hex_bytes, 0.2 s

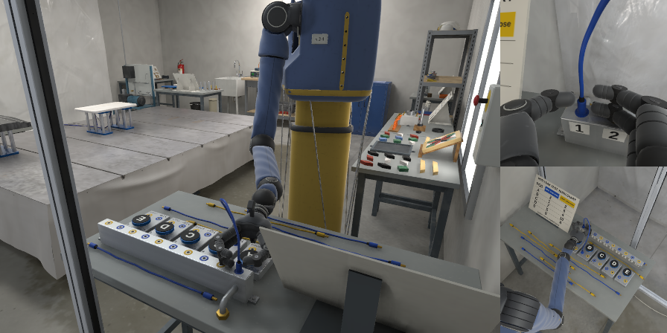R -32 500 680, -29 20 -94, -95 7 31, 24, tips 0 -24 158, 15 23 160, -15 23 160. Base. Camera 605, 0 34 94, 100 0 0

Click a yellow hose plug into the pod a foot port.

7FD7FE7E2800800800D77800800800800800800800800800800800800
